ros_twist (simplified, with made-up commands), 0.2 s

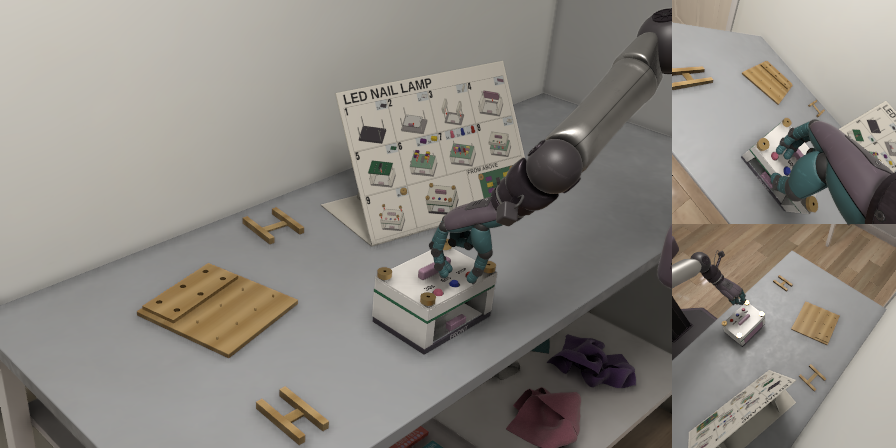R 431 191 147, 1 0 -100, 96 30 1, 27, tips 15 26 124, 24 68 125, 7 68 126, -10 40 66, -21 39 59. Base. Camera -276 1161 891, 62 -61 -49, -69 -73 3

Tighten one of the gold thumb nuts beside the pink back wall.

twist: {linear: {x: 0.099, y: -0.171, z: -0.008}, angular: {x: 0.01, y: 0.01, z: 0.90}}
gripper: {position: 0.027}
thumb: {thumb_x: 0.000, thumb_y: 0.000, thumb_z: 0.000}
index: {index_x: 0.000, index_y: 0.000, index_z: 0.000}
middle: {middle_x: 0.000, middle_y: 0.000, middle_z: 0.000}
ring: {ring_x: 0.000, ring_y: 0.000, ring_z: 0.000}
little: {little_x: 0.000, little_y: 0.000, little_z: 0.000}
cmd_vel: {linear: {x: 0.000, y: 0.000}, angular: {z: 0.00}}
